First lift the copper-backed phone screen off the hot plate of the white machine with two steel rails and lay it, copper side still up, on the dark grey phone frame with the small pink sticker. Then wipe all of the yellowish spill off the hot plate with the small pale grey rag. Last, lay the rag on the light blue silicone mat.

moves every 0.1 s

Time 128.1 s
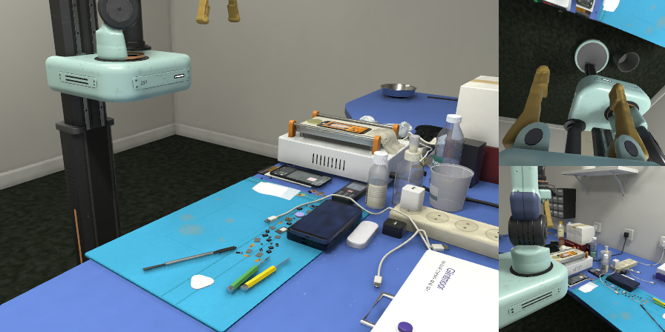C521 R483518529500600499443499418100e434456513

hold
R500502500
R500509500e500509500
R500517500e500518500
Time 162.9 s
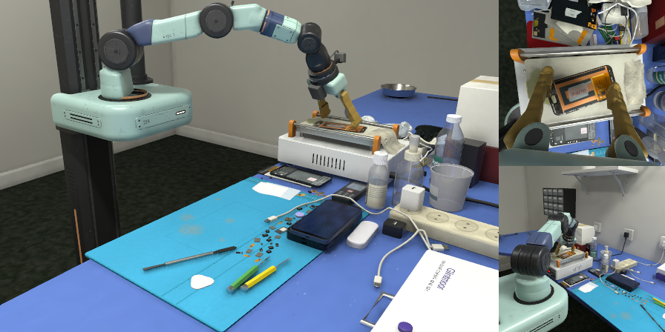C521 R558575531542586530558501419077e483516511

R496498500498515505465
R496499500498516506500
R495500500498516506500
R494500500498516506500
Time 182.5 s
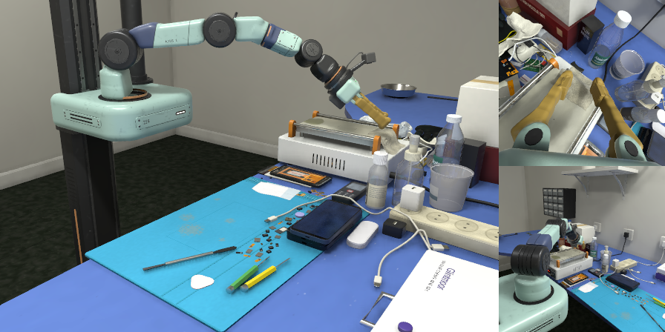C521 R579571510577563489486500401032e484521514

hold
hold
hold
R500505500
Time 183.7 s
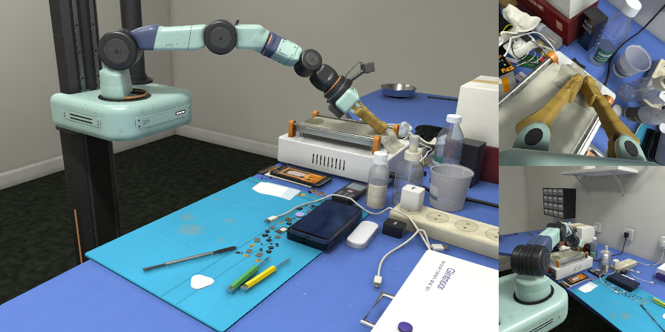C521 R579576510577563489486500401000e485525514

hold
hold
hold
hold
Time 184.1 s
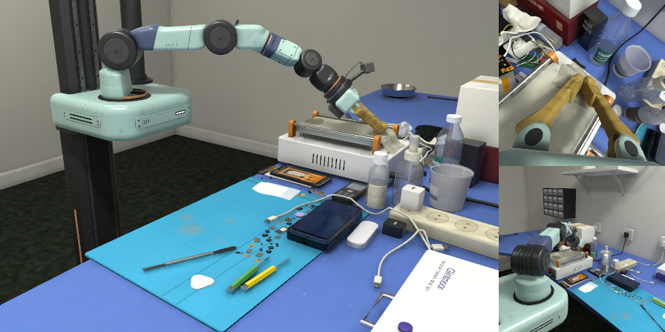C521 R579576510577563489486500401000e485525514

R496501503500500503500
R491499507501500506500
R487498510502500509500
R485497512502500510500
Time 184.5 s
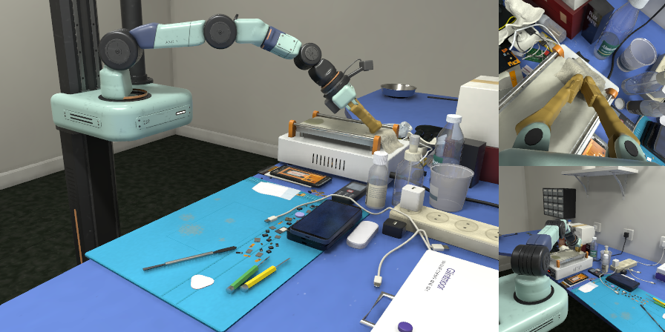C521 R575576513571570490486501401000e484522515

R487497511501500508500
R490499509501500506500
R494500504501500504500
hold
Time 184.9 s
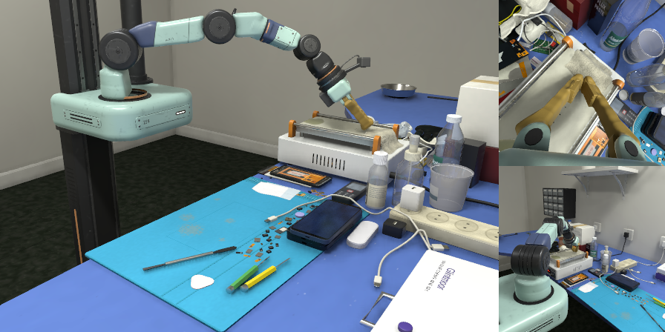C521 R572575516565575491486501401000e484519516

hold
R500500500
R501500499500500500529
R507496493499500497500
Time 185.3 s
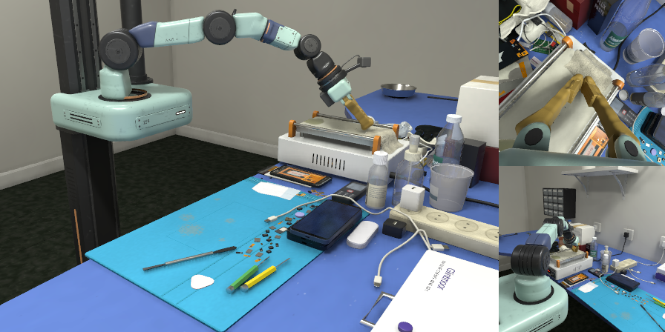C521 R572575516565575491486501401000e484520516

R513493487499500494500
R516496485499500491500
R515501487499500490500
R510505492499500493500
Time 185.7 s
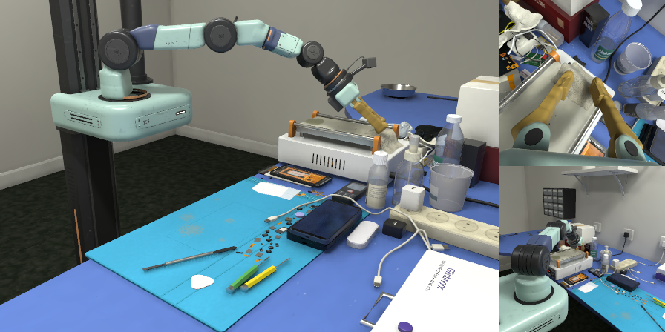C521 R578574510574566490486501401029e485524514

R503508498
R496506504500500503500
R489503508501500508500
R485502511501500510500
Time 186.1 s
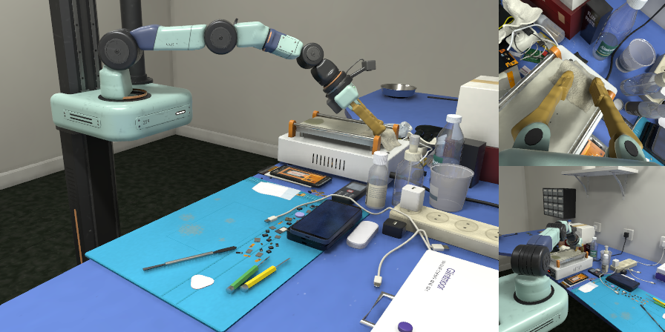C521 R576576512570570490486500401029e485525514

R483502512501500511500
R483502512502500510500
R485502511502500509500
R490502506501500506500
